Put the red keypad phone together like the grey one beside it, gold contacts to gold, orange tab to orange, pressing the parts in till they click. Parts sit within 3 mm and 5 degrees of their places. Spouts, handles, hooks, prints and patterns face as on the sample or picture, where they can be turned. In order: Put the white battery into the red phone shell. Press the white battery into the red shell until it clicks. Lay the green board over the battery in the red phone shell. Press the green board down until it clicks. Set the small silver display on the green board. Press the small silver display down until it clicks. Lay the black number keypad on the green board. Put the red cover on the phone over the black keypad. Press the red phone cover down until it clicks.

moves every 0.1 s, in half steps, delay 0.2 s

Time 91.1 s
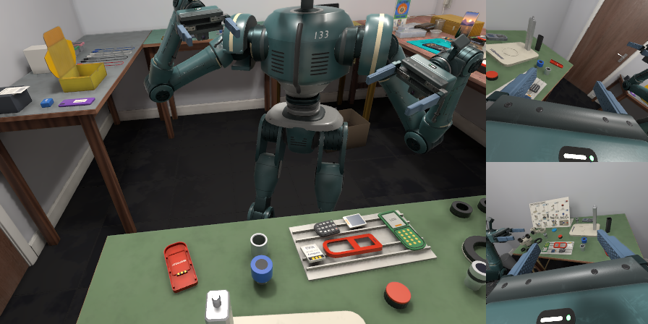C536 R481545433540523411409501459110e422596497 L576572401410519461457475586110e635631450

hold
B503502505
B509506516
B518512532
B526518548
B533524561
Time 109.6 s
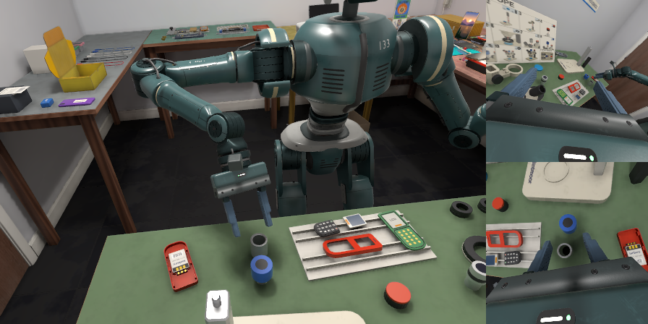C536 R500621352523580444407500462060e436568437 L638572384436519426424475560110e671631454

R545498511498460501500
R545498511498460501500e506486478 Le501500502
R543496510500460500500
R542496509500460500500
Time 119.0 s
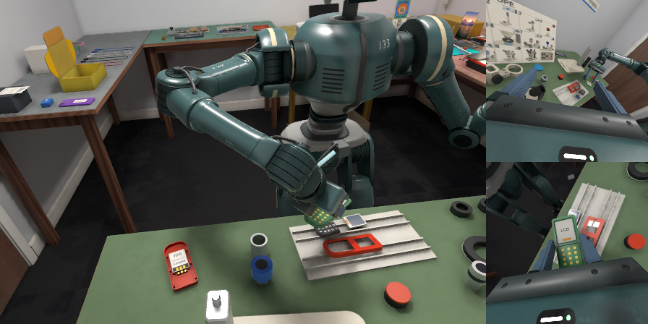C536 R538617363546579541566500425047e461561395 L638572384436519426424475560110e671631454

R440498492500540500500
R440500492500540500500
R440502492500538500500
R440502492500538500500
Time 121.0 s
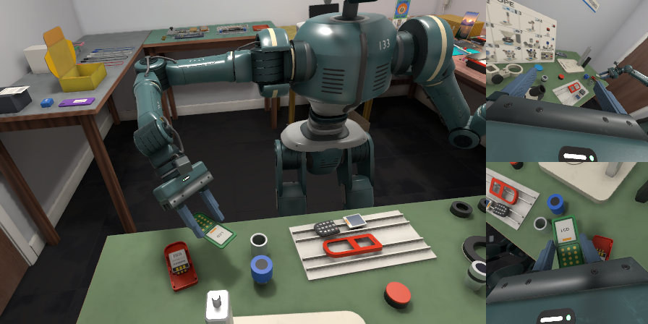C536 R475622355546579460434500425047e434570450 L638572384436519426424475560110e671631454

R439538493503538501500
R442542496501536502500
R454548496500530500500
R469548497500522500500
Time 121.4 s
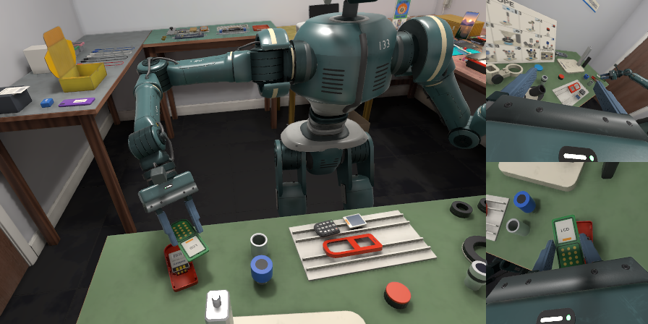C536 R463628353533579449415500447047e434572455 L638572384436519426424475560110e671631454

R485534497
R495520498
R500508500
hold
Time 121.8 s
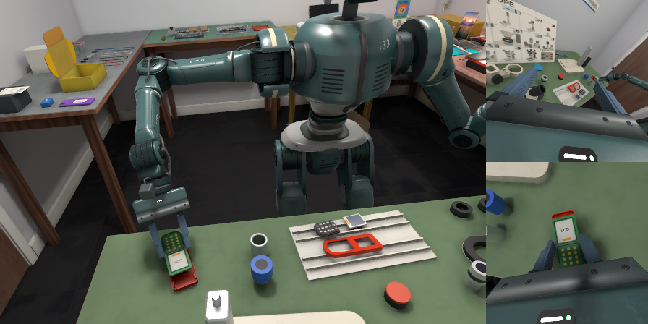C536 R456637353524580444408500461047e434572455 L638572384436519426424475560110e671631454

hold
hold
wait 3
R504502491500502500500
R511504482
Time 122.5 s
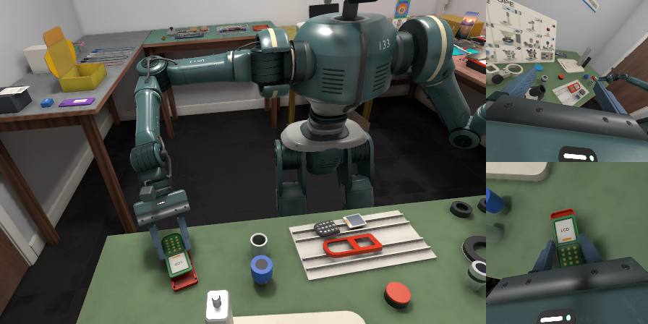C536 R456638353524580444408500461047e434571454 L638572384436519426424475560110e671631454

R514506480
R511506482
R506508490
R502508496
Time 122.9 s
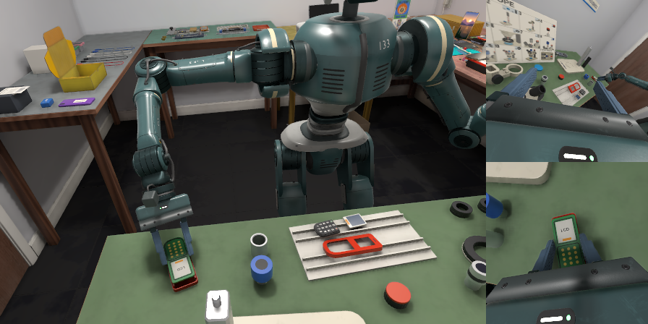C536 R458639350523580444408500462047e434571451 L638572384436520426424475560110e671631454

hold
R498502501500500500510
R500500500500500500506
hold
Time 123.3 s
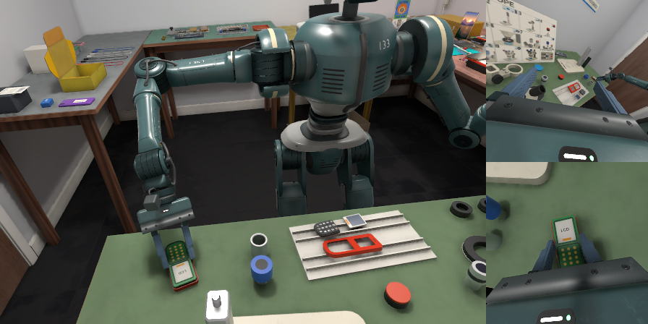C536 R458641349523580444408500462047e434571449 L638572384436519426424475560110e671631454

R500500500
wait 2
R500494500
R500490500500500500463
R502490496
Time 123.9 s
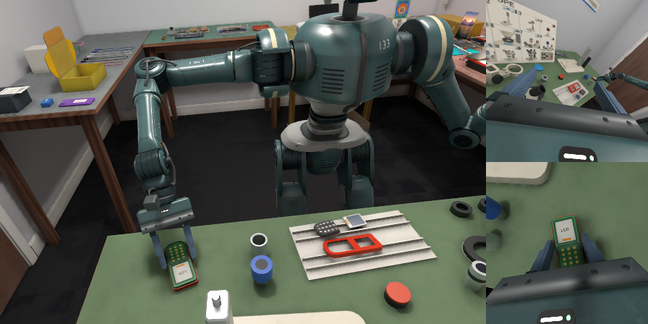C536 R458641349523580444408500462053e434571449 L638572384436519426424475560110e671631454

R504496495
hold
hold
R500502500
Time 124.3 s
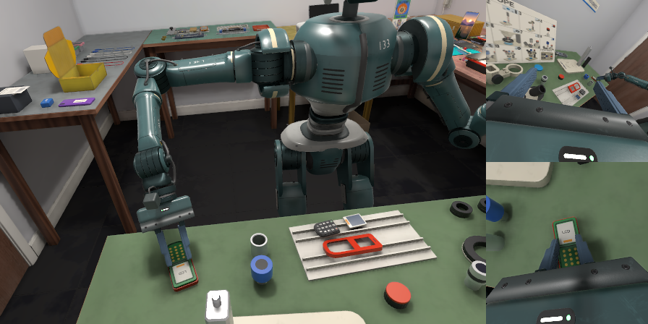C536 R458639348523580444408500462027e434571449 L638572384436519426424475560110e671631454

R499506498
R499508498
R500510500
R501510502
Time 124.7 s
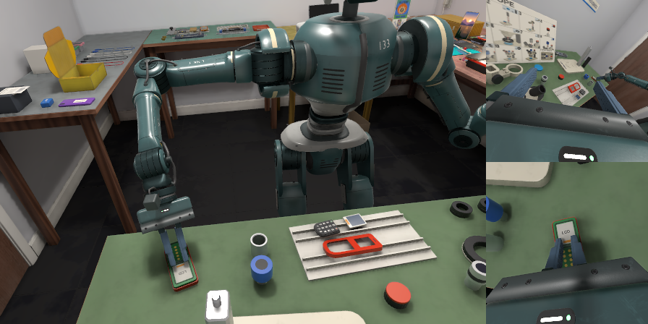C536 R458640348523580444408500462016e434571449 L638572384436519426424475560110e671631454

R501512502
R501516502
R501518502
R501522502
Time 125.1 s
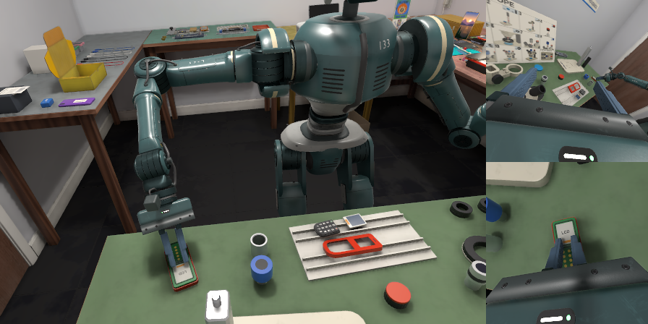C536 R458640348523579443408500462016e434571448 L638572384436519426424475560110e671631454

R499526503
R499528503
R499532503
hold
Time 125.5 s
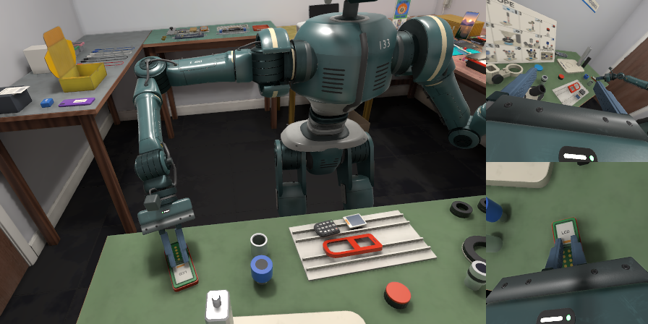C536 R458640348523578442408500462016e434571448 L638572385436519426424475560110e671631454

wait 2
R499536503
R499540503
R499544503
R499548503
R499550503
